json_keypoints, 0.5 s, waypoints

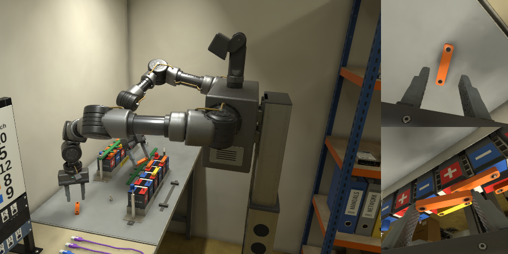R 440 -20 151, -47 17 -87, -34 -94 0, 78. L 633 210 58, 0 0 -100, 86 51 0, 44. Base. Camera -12 1121 749, 19 -92 -33, -98 -21 5
{"right": {"points": [496.3, -40.0, 255.1, 456.6, 26.3, 151.0, 422.8, -65.9, 151.5]}, "left": {"points": [632.8, 210.5, 178.0, 660.2, 226.7, 57.9, 605.2, 193.7, 58.0]}, "base": [0.0, 0.0, 0.000]}

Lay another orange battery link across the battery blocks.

{"right": {"points": [473.6, 61.2, 246.0, 414.0, 107.4, 141.9, 414.2, 15.1, 141.7]}, "left": {"points": [631.8, 210.5, 179.0, 659.6, 226.4, 59.0, 604.2, 194.1, 59.0]}}
